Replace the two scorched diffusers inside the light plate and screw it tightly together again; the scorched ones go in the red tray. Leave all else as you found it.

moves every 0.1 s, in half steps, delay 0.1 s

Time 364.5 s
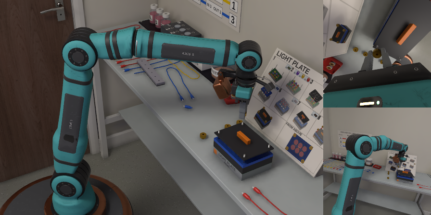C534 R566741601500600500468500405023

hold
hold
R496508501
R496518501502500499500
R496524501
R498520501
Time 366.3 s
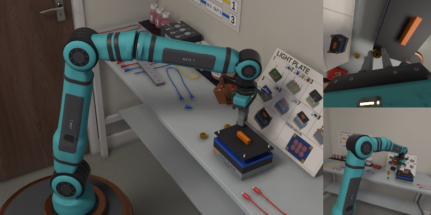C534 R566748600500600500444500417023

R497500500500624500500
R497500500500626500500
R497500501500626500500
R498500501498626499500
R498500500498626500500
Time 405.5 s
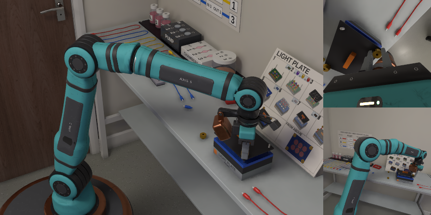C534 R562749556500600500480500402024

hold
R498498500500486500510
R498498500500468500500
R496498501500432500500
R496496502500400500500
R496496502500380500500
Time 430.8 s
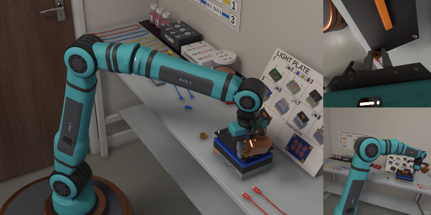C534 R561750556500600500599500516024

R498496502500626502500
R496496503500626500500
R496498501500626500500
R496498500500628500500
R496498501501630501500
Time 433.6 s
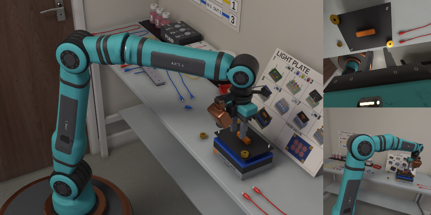C534 R555735568500600500559500419035

R460512575500384500500
R460514573502384499500
R459514574502384499500
R460516572502382499500
R460516572500382500500
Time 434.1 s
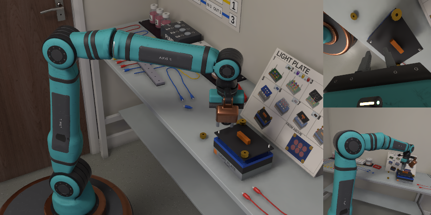C534 R547739585500600500600500501035

R461520570500382500500
R462524570500384500500
R464530567500384500500
R466538565500384500500
R467546560502384499500
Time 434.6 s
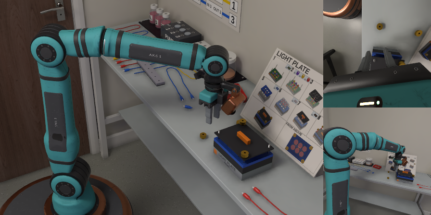C534 R539745601499600499558501582035

R471554554502384499500
R476562542503386501500
R482566531500394500500
R489558518502414500500
R492542509502438500500
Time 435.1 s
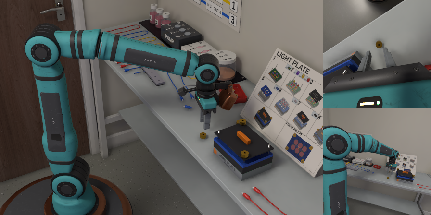C534 R533759611500600499471501596035

R495522502502466501500
R497508501
hold
hold
R499510502
R498524504
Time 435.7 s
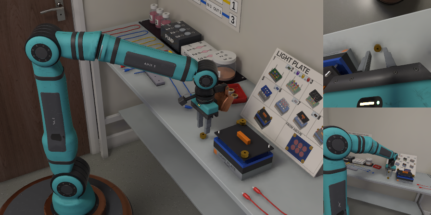C534 R533764612500600500452500588035

R498534504
R496534503
R497528501
R497524501
hold
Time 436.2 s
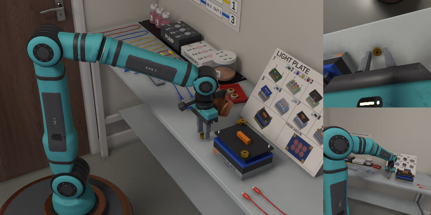C534 R533771612500600500452500588035

hold
R497498501
hold
hold
R498498499498500499465
hold
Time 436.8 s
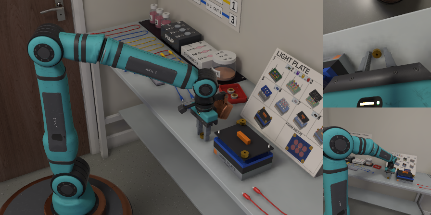C534 R533773612500600500452500588035

hold
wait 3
R497486501
R499470502501496498500
R501438498501472498500
R506410494500444500500
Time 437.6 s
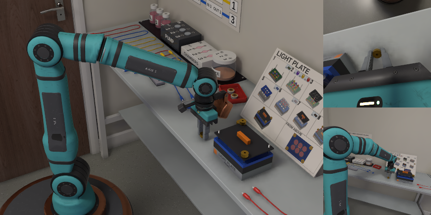C534 R533771612500600499452501588023

R517388484500422500500
R529382472500412500500
R547392457501410501500
R563406444501412502500
R579428431498414501500
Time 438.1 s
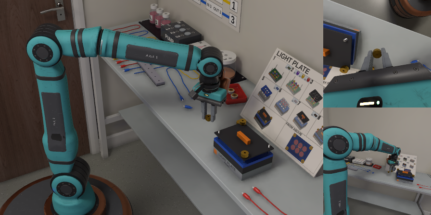C534 R538747607501600500411501546023

R587446422498416501500
R593466415498416500500
R594480413500416500500
R598488414500414500500
R596492414498414500500
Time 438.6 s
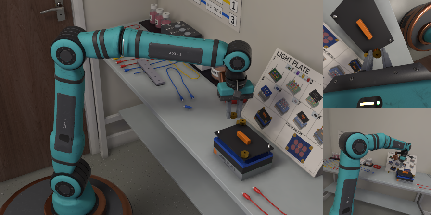C534 R558736590500600501402500480023

R597496414498412499500
R591504417499414497500
R575526434500420497500
R552542452499434499500
R525538477497458500500
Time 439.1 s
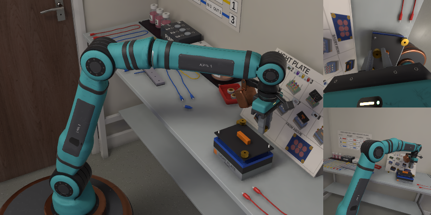C534 R580737570500600501438501422023

R507520493
R498504501
hold
hold
hold
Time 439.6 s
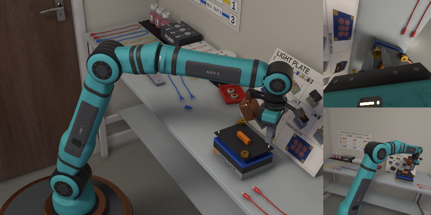C534 R584742567500600500453500412023

hold
R496506502
R496514502
R496520502
R496520502
R496518502
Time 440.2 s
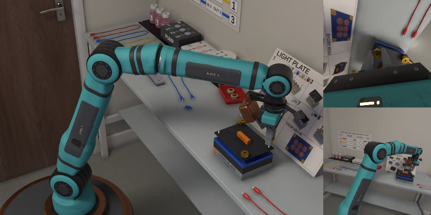C534 R584745567500600500453500412023

R498516501
hold
hold
R498500501
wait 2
R498500501500512500500
